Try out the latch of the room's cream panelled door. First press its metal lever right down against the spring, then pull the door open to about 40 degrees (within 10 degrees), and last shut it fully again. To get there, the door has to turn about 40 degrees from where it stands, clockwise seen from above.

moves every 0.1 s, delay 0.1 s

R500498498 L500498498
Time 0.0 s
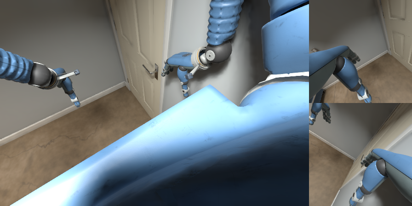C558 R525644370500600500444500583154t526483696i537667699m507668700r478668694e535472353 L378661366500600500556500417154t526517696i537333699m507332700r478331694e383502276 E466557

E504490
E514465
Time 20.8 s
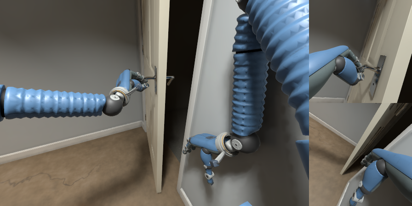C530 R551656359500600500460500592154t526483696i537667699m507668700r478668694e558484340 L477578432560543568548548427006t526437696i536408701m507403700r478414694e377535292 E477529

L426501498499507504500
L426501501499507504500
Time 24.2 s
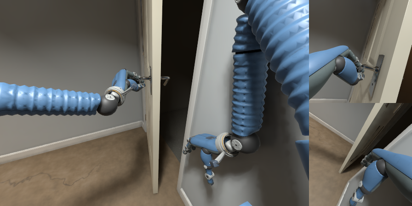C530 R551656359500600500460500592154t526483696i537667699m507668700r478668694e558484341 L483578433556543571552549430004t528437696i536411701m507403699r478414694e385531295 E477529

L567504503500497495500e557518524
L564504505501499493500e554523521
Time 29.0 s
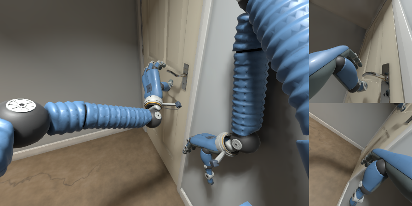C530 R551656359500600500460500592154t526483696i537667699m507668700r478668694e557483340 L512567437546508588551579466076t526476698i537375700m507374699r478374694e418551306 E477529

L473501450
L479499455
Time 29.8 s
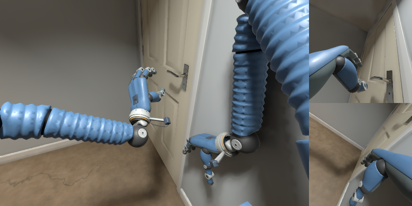C530 R551656359500600500460500592154t526483696i537667699m507668700r478668694e558484341 L500568414547508588551579466076t526476698i537375700m507374699r478374694e398546302 E477529

hold
hold
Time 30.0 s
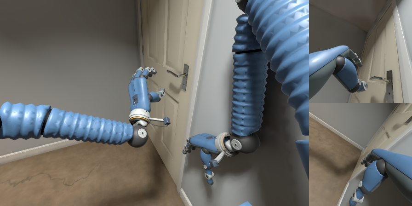C530 R551656359500600500460500592154t526483696i537667699m507668700r478668694e558484341 L500568414547508588551579466076t526476698i537375700m507374699r478374694e398546302 E477529

hold
hold
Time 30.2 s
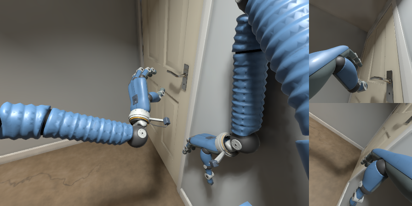C530 R551656359500600500460500592154t526483696i537667699m507668700r478668694e558484341 L500568414547508588551579466076t526476698i537375700m507374699r478374694e398546302 E477529

hold
hold
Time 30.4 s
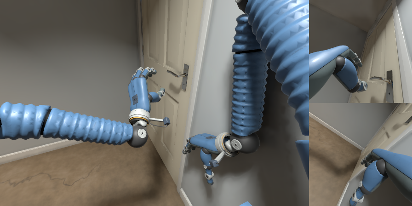C530 R551656359500600500460500592154t526483696i537667699m507668700r478668694e558484341 L500568414547508588551579466076t526476698i537375700m507374699r478374694e398546302 E477529

hold
hold
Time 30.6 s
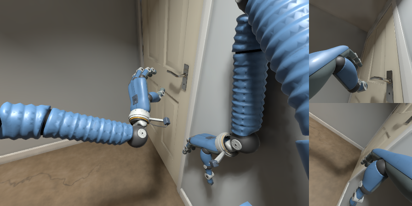C530 R551656359500600500460500592154t526483696i537667699m507668700r478668694e558484341 L500568414547508588551579466076t526476698i537375700m507374699r478374694e398546302 E477529

hold
hold
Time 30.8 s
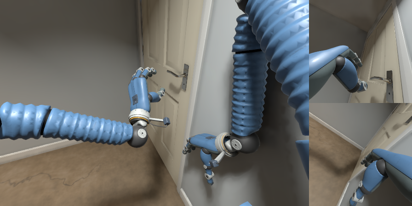C530 R551656359500600500460500592154t526483696i537667699m507668700r478668694e558484341 L500568414547508588551579466076t526476698i537375700m507374699r478374694e398546302 E477529

done
